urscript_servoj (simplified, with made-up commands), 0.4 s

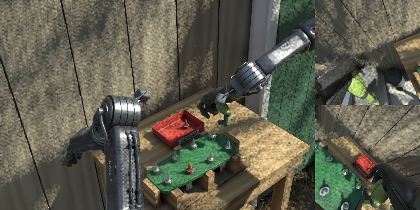R joints 127 50 -119 125 -108 75 -92, 447 -207 132, -1 -1 -100, 98 -21 -1, 19, tips 17 23 107, 17 70 107, 6 43 74, -10 40 66, -22 39 59. L joints 91 39 -54 93 63 -102 43, 549 203 258, 0 0 -100, -100 0 0, 96, tips 15 12 123, 21 -106 124, 4 -106 125, -13 -107 122, -28 -104 102. Torso joints 349. Base. Camera 32 691 918, 46 -67 -59, -85 -53 -6
right: servoj([2.2128, 0.8782, -2.0694, 2.1876, -1.8825, 1.3071, -1.6057])
right: rq_move(205)
right: set_thumb([0.017, 0.023, 0.107])
right: set_index([0.017, 0.070, 0.107])
right: set_middle([0.006, 0.043, 0.074])
right: set_ring([-0.010, 0.040, 0.066])
right: set_little([-0.022, 0.039, 0.059])
left: servoj([1.5897, 0.6729, -0.9441, 1.6170, 1.0928, -1.7719, 0.7426])
left: rq_move(0)
left: set_thumb([0.015, 0.012, 0.123])
left: set_index([0.021, -0.106, 0.124])
left: set_middle([0.004, -0.106, 0.125])
left: set_ring([-0.013, -0.107, 0.122])
left: set_little([-0.028, -0.104, 0.102])
set_torso([0.349])
set_base([0.000, 0.000, 0.0000])

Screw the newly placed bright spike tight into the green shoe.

right: servoj([2.1781, 0.9955, -2.0578, 2.1806, -1.8772, 1.1155, -1.9824])
right: set_thumb([0.017, 0.023, 0.106])
right: set_index([0.017, 0.071, 0.107])
right: set_little([-0.021, 0.040, 0.059])
left: servoj([1.5890, 0.6736, -0.9442, 1.6163, 1.0924, -1.7711, 0.7415])
